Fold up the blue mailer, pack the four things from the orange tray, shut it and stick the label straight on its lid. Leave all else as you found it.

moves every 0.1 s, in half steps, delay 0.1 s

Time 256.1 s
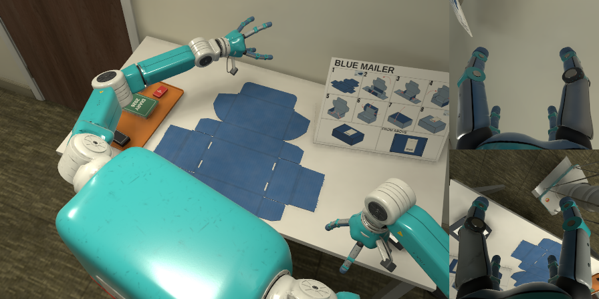C555 R579718333500600500418500557126t500427623i572500623m500572623r428500623e616680273 L530710506587517546470593522126t500573623i573500623m500427623r427500623e423705443

L463544503465494529500e492498500
L440562503468496532500e477500499
L423574500470498532500e465506496
L415576496471500529500e461508495
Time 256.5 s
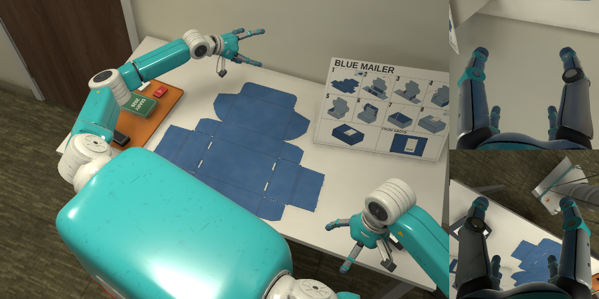C555 R579718333500600500418500557126t500427623i572500623m500572623r428500623e616679273 L518724507578547541449586497126t500573623i573500623m500427623r427500623e418706443

L419568488473502527500e460506493
L426558482476504526500e465504494
L434546482479504521500e472502496
L442536482480504516500e475502495
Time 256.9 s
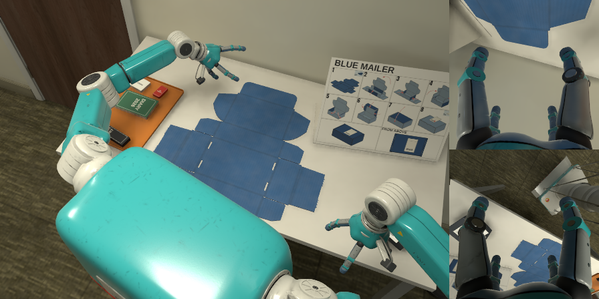C555 R579718333500600500418500557126t500427623i572500623m500572623r428500623e616680273 L502738503568567529435574484126t500573623i573500623m500427623r427500623e411707442

L453526483483504513500e480500496
L464520484489504512500e487502498
L476512488492504509500
L486506494
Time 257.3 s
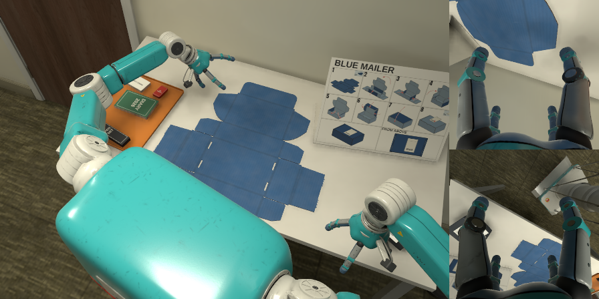C555 R579718333500600500418500557126t500427623i572500623m500572623r428500623e616680273 L494743500563575520428566479126t500573623i573500623m500427623r427500623e407707441

hold
L498498499498500501500
hold
hold
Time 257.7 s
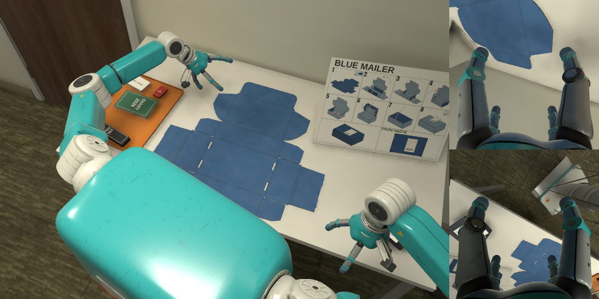C555 R579718333500600500418500557126t500427623i572500623m500572623r428500623e616680273 L493743500563576518428565478126t500573623i573500623m500427623r427500623e407707441

hold
hold
L499496498
L499494498
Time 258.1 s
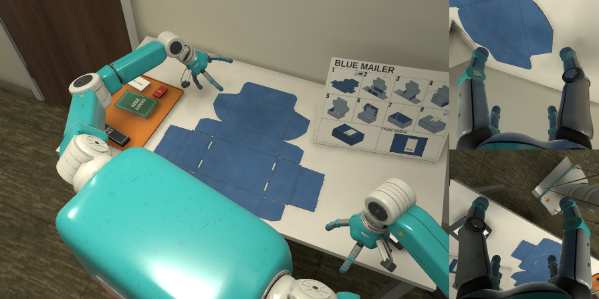C555 R579718333500600500418500557126t500427623i572500623m500572623r428500623e616680273 L493743500563576518428565478126t500573623i573500623m500427623r427500623e407707441

L498494499
hold
hold
L499498498
R498498501501500502500
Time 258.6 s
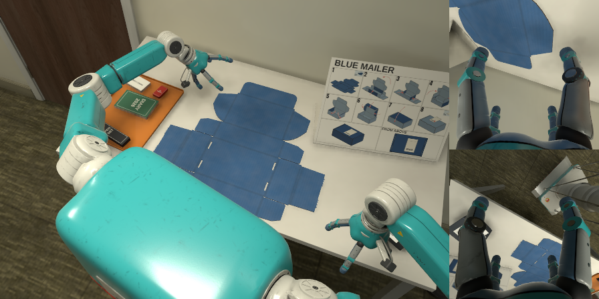C555 R579718333500600500418500557126t500427623i572500623m500572623r428500623e616680273 L493743500563576519428565478126t500573623i573500623m500427623r427500623e407707441

R490498503500498506500
R479500508500496515500
R469502513501494525500
R460500520501492533500e502514514
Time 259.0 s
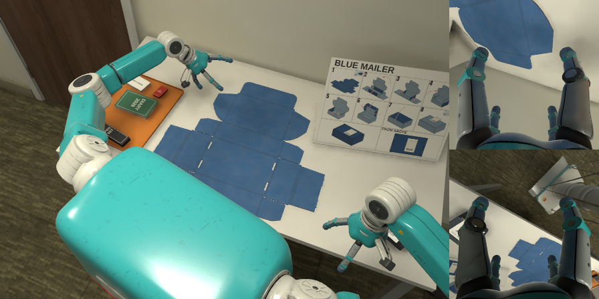C555 R576718334492600499417494555126t500427623i572500623m500572623r428500623e616682274 L493743500563576519428565478126t500573623i573500623m500427623r427500623e407707441

R447496526502492543500e502520520
R439488533503492551500e503528524
R432480539506492561500e500534529
R429468548508494569500e502538527
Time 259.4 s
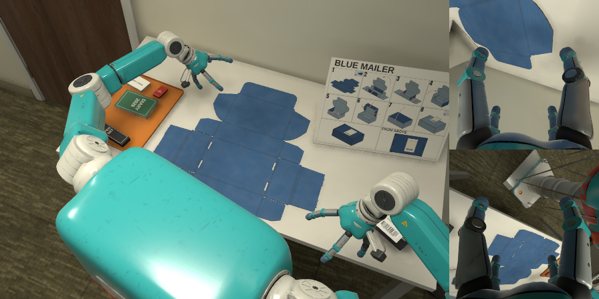C555 R563717341459591499421465550126t500427623i572500623m500572623r428500623e617687279 L493743500563576519428565478126t500573623i573500623m500427623r427500623e407707441

R429454556509498574500e499544532
R436440565511504580500e494550537
R449428575513510586500e492554536
R468418589512518588500e490556536
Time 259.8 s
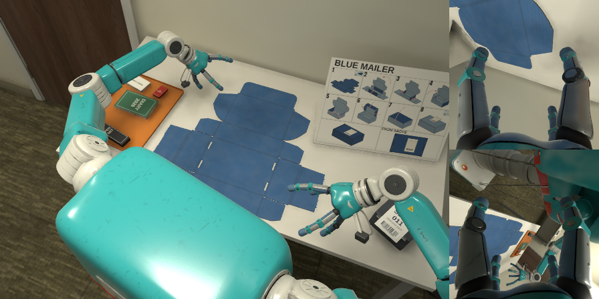C555 R546703356412547505460421546126t500427623i572500623m500572623r428500623e616698287 L493743500563576519428565478126t500573623i573500623m500427623r427500623e407707441

R491414603508526589500e485558542
R518420618506534590500e481562541
R545434631499544590500e475564543
R571456642493552588500e469564545
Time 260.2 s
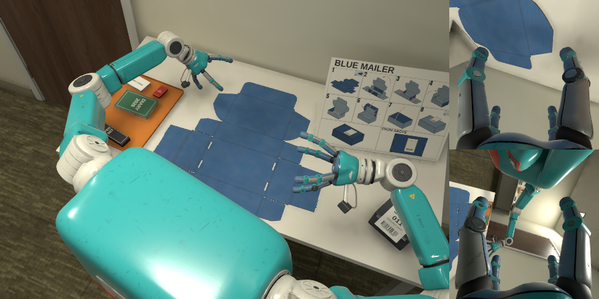C555 R549684382406483529529416545126t500427623i572500623m500572623r428500623e612710297 L493743500563576519428565478126t500573623i573500623m500427623r427500623e407707441

R591488652485558582500e464564546
R602528660474564574500e458564550
R593568660464564561500e453558553
R571596650454562543500e451550558
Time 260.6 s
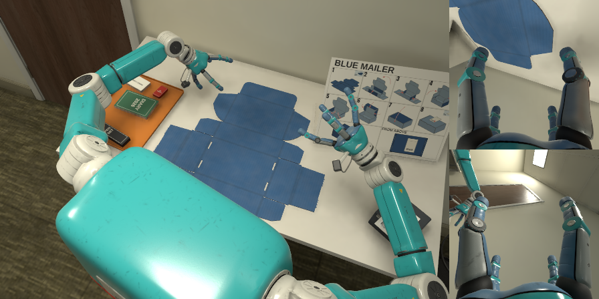C555 R570688418448451570584455531126t500427623i572500623m500572623r428500623e604723308 L493743500563576519428565478126t500573623i573500623m500427623r427500623e407707441

R537608633450552523500e451538558
R504610613450542507500e453526560
R476600595450530492500
R452590579449518482500
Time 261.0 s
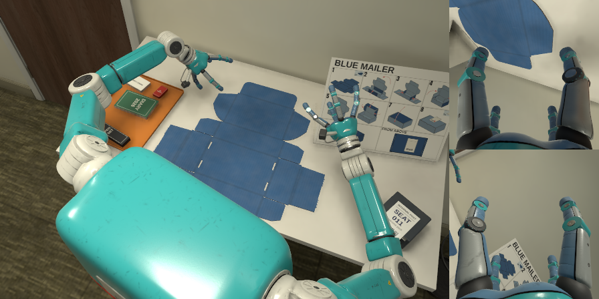C555 R573713444477479595594470516126t500427623i572500623m500572623r428500623e594728321 L493743500563576519428565478126t500573623i573500623m500427623r427500623e407707441

R437576562453510474500e457502559
R429566548457504469500e456500555
R425558535459496466500e459494552
R428550523461490466500e462488547
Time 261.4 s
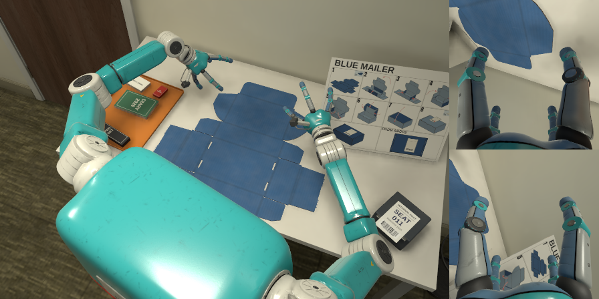C555 R558729456480515597586456525126t500427623i572500623m500572623r428500623e585728333 L493743500563576519428565478126t500573623i573500623m500427623r427500623e407707441

R427544513463486467500e464488542
R430538504468484468500e468488539
R437532498473484471500e470488534
R444524496476484476500e473488529
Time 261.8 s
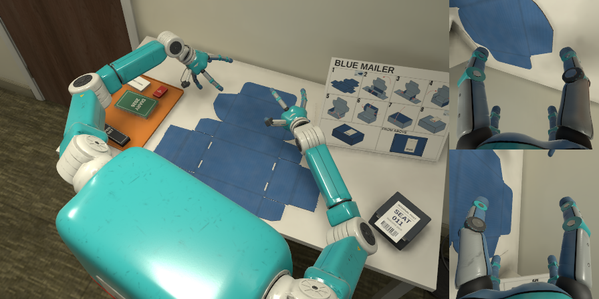C555 R544739457477543587570445545126t500427623i572500623m500572623r428500623e577725342 L493743500563576519428565478126t500573623i573500623m500427623r427500623e407707441

R453520491479486479500e476490524
R462516490482488482500e480492518
R471512492488490487500e486492515
R479508494491492492500e490496509
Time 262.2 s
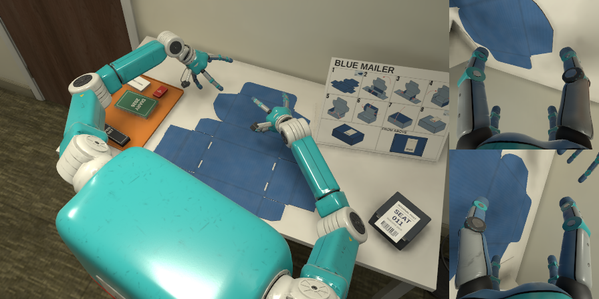C555 R535744456476556579557443559126t500427623i572500623m500572623r428500623e573723346 L493743500563576519428565478126t500573623i573500623m500427623r427500623e407707441

R488500495494496495500
R495498497
hold
hold
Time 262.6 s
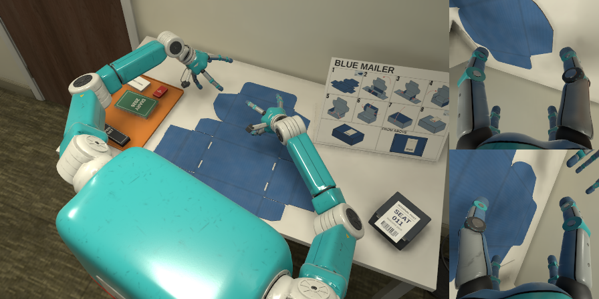C555 R533745455476559577555443561126t500427623i572500623m500572623r428500623e572723346 L493743500563576519428565478126t500573623i573500623m500427623r427500623e407707441

hold
R499496498
R499502498t500504500i496500500m500496500r504500500 L499504498t500496500i496500500m500504500r504500500
R499534498500498500500t500512500i488500500m500488500r512500500 L499540498502500499500t500488500i488500500m500512500r512500500
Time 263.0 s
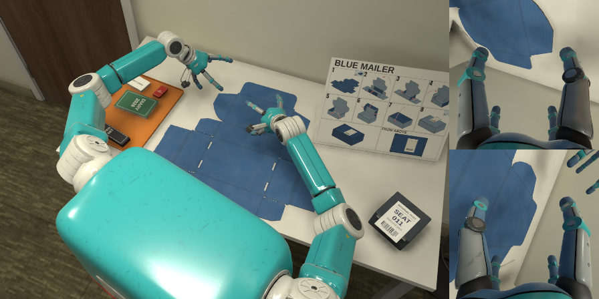C555 R534745455476559577555443561126t500428623i572500623m500572623r428500623e572723346 L493743500563576519428565478126t500572623i572500623m500428623r428500623e407707441

R499570496t500512500 L499580498t500488500i488500500m500512500r512500500
R499586496t500510499i489500499m500489499r511500499 L498600499t500490500i489500500m500511500r511500500
R499584496t500507499i490500499m500490499r510500499 L498596499t500493500i489500500m500511500r511500500
R499550496t500505500i489500500m500489500r511500500 L499556498t500495500i489500500m500511500r511500500
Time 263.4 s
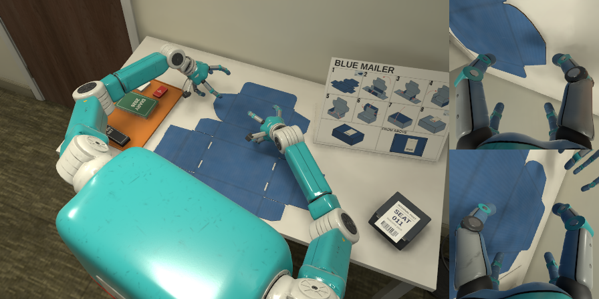C555 R534760455475559577555443561104t500441623i559500623m500559623r441500623e568729344 L493760500563575519428566478105t500559623i559500623m500441623r441500623e409716438

Rt500505500i490500500m500489500r510500500 L499516498t500495500i489500500m500511500r511500500
R499498498t500506500i494500500m500494500r506500500 Lt500495500i489500500m500511500r511500500
Rt500507500i496500500m500496500r504500500 Lt500493500i489500500m500511500r511500500
Rt500499500i497500500m500497500r503500500 Lt500492500i488500500m500512500r512500500
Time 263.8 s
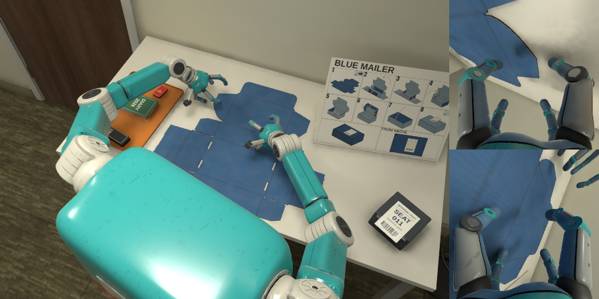C555 R534764455475559577555443561086t500449623i548500623m500548623r452500623e568730344 L493765500563575519428566479083t500552624i545500624m500455624r455500624e410717437

Rt500507500i482500498m500482498r518500498 Lt500491500i488500500m500512500r512500500
Rt500498500i499500500m500499500r501500500 Lt500491500i488500500m500512500r512500500
Rt500504500i497500500m500497500r503500500 Lt500491500i489500500m500511500r511500500
Ri508500501m500508501r492500501 Lt500488500i494500500m500506500r506500500
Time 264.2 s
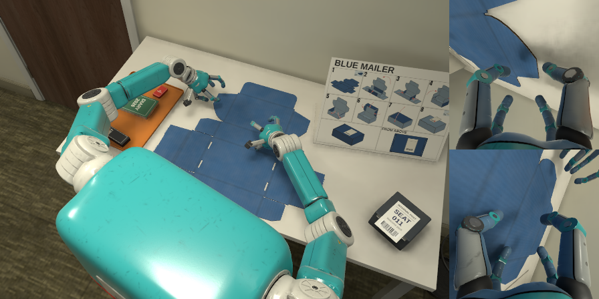C555 R534764455475559577555443561076t500451623i540500623m500540623r460500623e568730344 L493765500563575519428566479062t500542624i533500624m500467624r467500624e410717437

Rt500503500 Lt500487500i495500500m500505500r505500500
Lt500496499i497500499m500503499r503500499
Lt500492497i485500495m500515495r515500495
Rt500493500i508500500m500508500r492500500 Lt500497499i497500499m500503499r503500499
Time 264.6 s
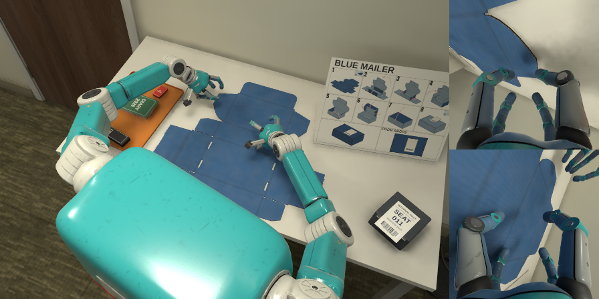C555 R534764455475559577555443561079t500453623i546500623m500546623r454500623e568730344 L493765500563575519428566479045t500531623i527500623m500473623r473500623e410717437

Rt500491500i510500500m500510500r490500500 Lt500489497i488500495m500512495r512500495
Lt500501501i506500502m500494502r494500502
Lt500500501
Lt500503502
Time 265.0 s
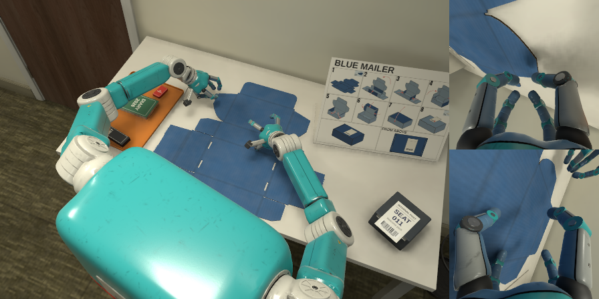C555 R534764455475559577555443561096t500445623i555500624m500555624r445500624e568730344 L493765500563575519428566479032t500525622i520500621m500480621r480500621e410717437

hold
hold
Li501500500m500499500r499500500
hold
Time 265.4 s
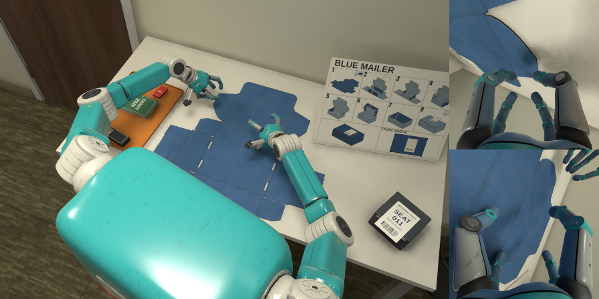C555 R534764455475559577555443561098t500444623i556500623m500556623r444500623e568730344 L493765500563575519428566479039t500527623i526500623m500474623r474500623e410717437

hold
hold
hold
R498494499
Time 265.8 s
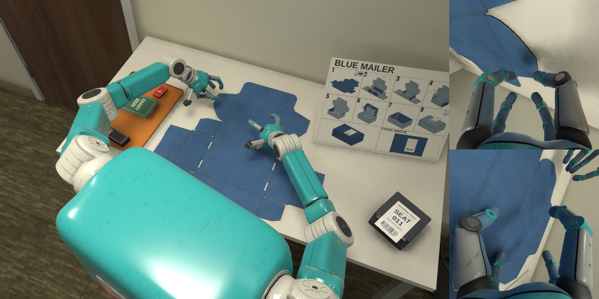C555 R534764455475559577555443561098t500444623i556500623m500556623r444500623e568730344 L493765500563575519428566479040t500527623i526500623m500474623r474500623e410717437

R497494497
hold
hold
hold
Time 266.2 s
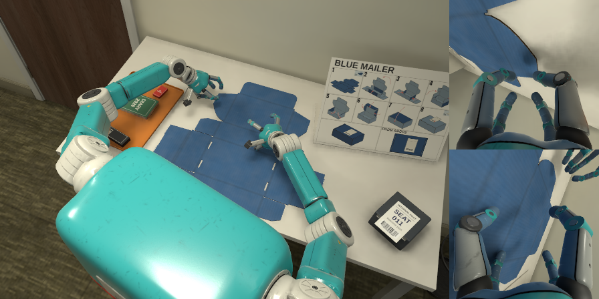C555 R533764455475559577555443561098t500444623i556500623m500556623r444500623e568730344 L493765500563575519428566479040t500527623i526500623m500474623r474500623e410717437

Rt500508500i493500500m500496500r507500500
Ri491500500r509500500
Ri496500500m500496500r504500500
Rt500501500i496500500m500496500r504500500
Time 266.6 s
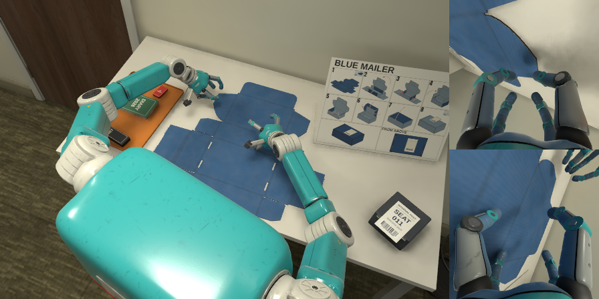C555 R533764455475559577555443561087t500451623i550500623m500552623r450500623e568730344 L493765500563575519428566479040t500527623i526500623m500474623r474500623e410717437

Ri497500500m500496500r503500500
Rm500496500
Rt500502500m500496500
Rt500502500i495500500m500495500r505500500
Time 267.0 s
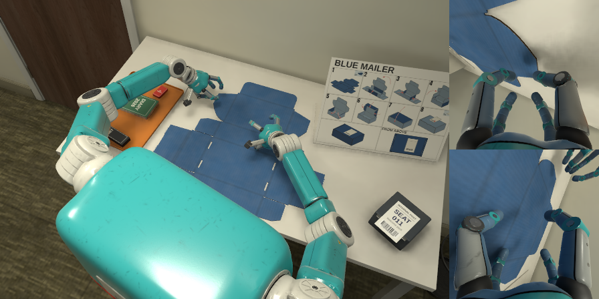C555 R533764455475559577555443561084t500451623i547500623m500548623r453500623e568730344 L493765500563575519428566479040t500527623i526500623m500474623r474500623e410717437

Rt500510499i484500498m500485498r516500498
Rt500501500i497500500m500497500r503500500
Ri504500500m500503500r496500500
hold
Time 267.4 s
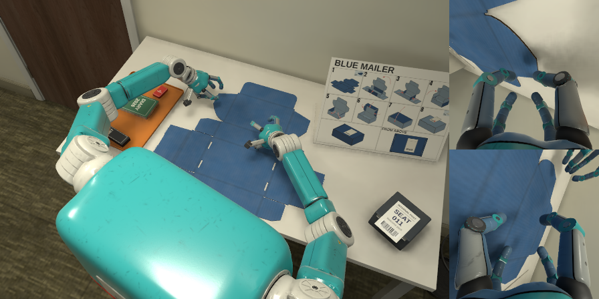C555 R533764455475559577555443561073t500455623i541500623m500542623r459500623e568730344 L493765500563575519428566479040t500527623i526500623m500474623r474500623e410717437

hold
hold
hold
R499510502 L499510502
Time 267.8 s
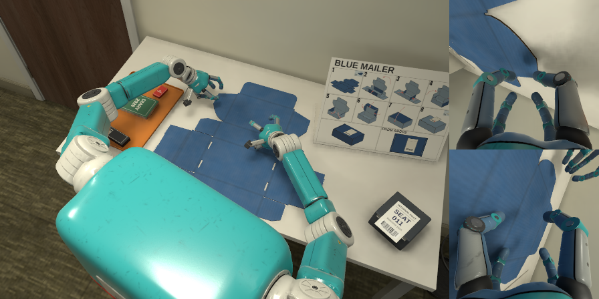C555 R533764455475559577555443561079t500454623i546500623m500546623r454500623e568730344 L493765500563575519428566479040t500527623i526500623m500474623r474500623e410717437

R499524504 L497520505
R499526504 L499516504
R500522500
R501522498499500498500
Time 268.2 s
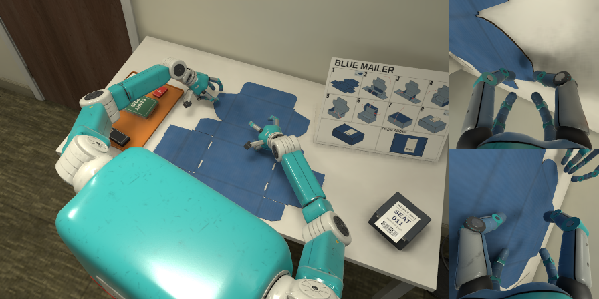C555 R533766456474558577555443561077t500456623i546500623m500547623r455500623e566730345 L493768500563575519428566479040t500527623i526500623m500474623r474500623e412719437

R502520499t500495501r498500500
Rt500494501r497500500
Rt500493501
Rt500492501r496500501
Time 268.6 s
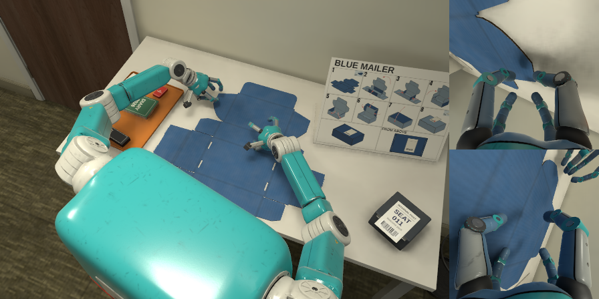C555 R533767456474558577555443561075t500458622i546500623m500547623r456500623e566730345 L493768500563575519428566479040t500527623i526500623m500474623r474500623e412719437

Rt500491501r495500501
Rt500490501 L501500502
Rt500489501 L501502504
Rr494500501
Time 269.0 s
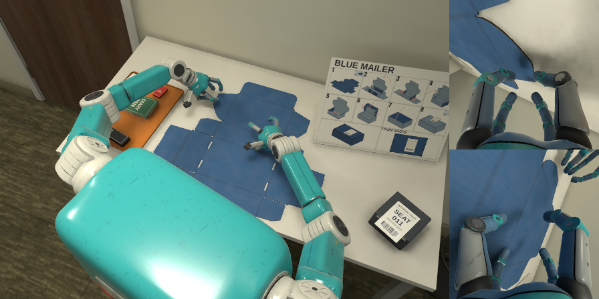C555 R533767455474558577555443561076t500457623i546500623m500547623r456500623e566730345 L493768500563575519428566479040t500527623i526500623m500474623r474500623e412719437

Rt500488501
Rt500487501r493500500
Rt500486501r492500500
R501520498 L501502502
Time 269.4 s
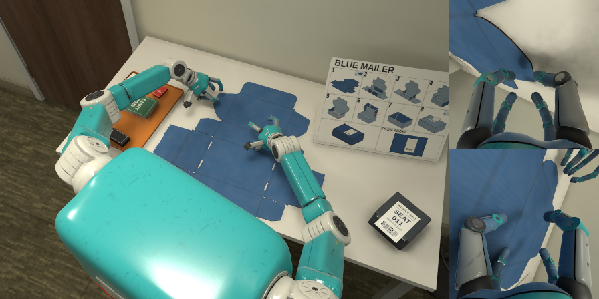C555 R533767456474558577555443561076t500457623i546500623m500547623r456500623e566730345 L493769501563575519428566479040t500527623i526500623m500474623r474500623e412719437

R496518495t500485500 L500508500
R496518493t500484500r491500500 L500514500
L498516501
Rt500482500 L498510501
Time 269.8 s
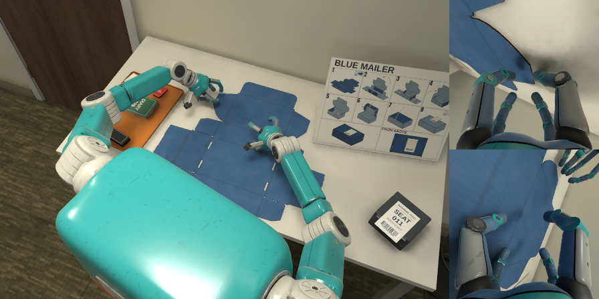C555 R533766455474558578554442561076t500457623i546500623m500547623r455500623e566730344 L493771501563575519428566479039t500526623i526500623m500474623r474500623e413720436

Rr491500500
Rt500481499
R496518495t500480499r490500500 L500502500t500503501
Rt500479499
L502502499t500504501
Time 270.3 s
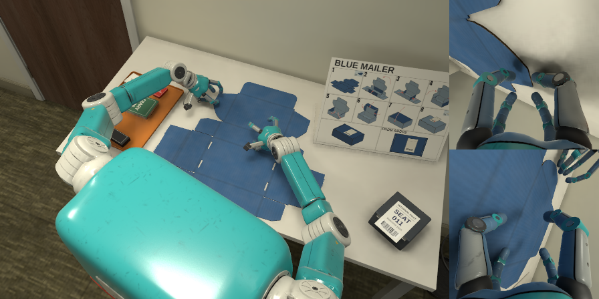C555 R533766455475557578554442561076t500457623i546500623m500547623r454500623e566730344 L493772501563575519428566479037t500524622i526500623m500474623r474500623e413720436

Rt500483500i497500500m500497500r497500500 L508500498t500505502
Rt500499500i486500498m500486498r512500498 L512500497
Rt500509499i476500495m500475495r524500495 L513500494t500505502
Rt500516497i475500494m500475494r526500494 L513502494t500505502
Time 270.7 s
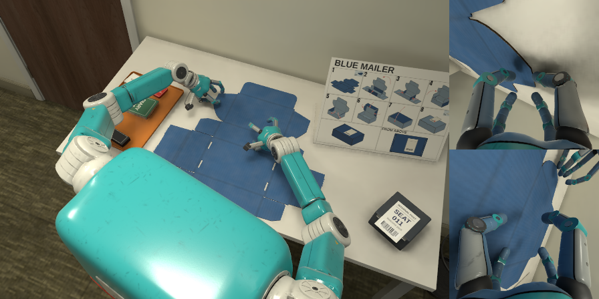C555 R532768455474558577555443561053t500464622i531500621m500531621r468500621e566731344 L495771500563575519428566479039t500526623i526500623m500474623r474500623e414720436

Rt500494501i508500501m500508501r493500501 L515502494
Rt500484502i520500503m500520503r481500503 L513502494
Rt500478503
Rt500478502r486500501 Lt500505501
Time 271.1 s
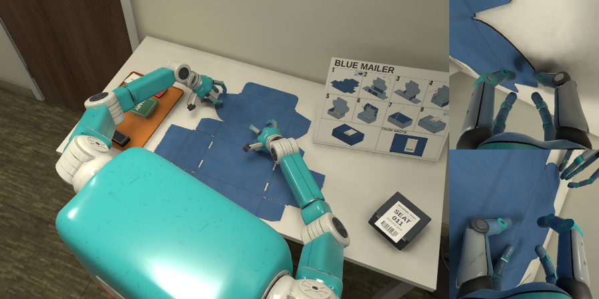C555 R532768455475558577555442561065t500464622i542500623m500542623r462500622e566731344 L496771500562576520427566479039t500526623i526500623m500474623r474500623e415720437

Rt500478500r488500500
Rt500478499r488500500
Rt500477499r488500500
Rt500477499r489500500 L505504494
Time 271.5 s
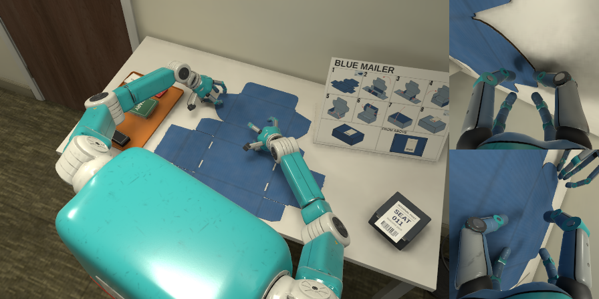C555 R532767455475558578555442561074t500458622i547500623m500546623r456500622e566731344 L496771500563576520427566479040t500527623i526500623m500474623r474500623e415720437

Rt500477499r489500500 L508504493
Rt500477499 L512504492t500505502
Rt500477499r489500500 L512498490
Rt500477499r491500500 L508494493
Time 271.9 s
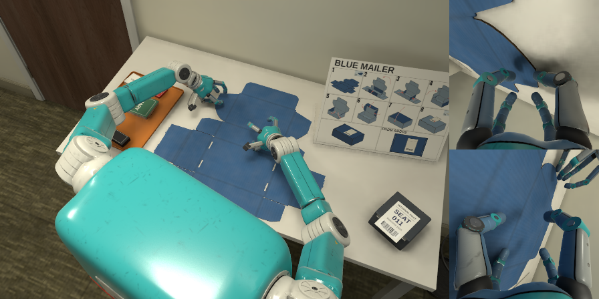C555 R532766455475558578555442561078t500455622i547500623m500546623r453500623e566731344 L497771499562576520427565479042t500529624i526500623m500474623r474500623e415720437

Rr492500501 L508494493t500503501
L508492493
L507492494t500499500
L507490494
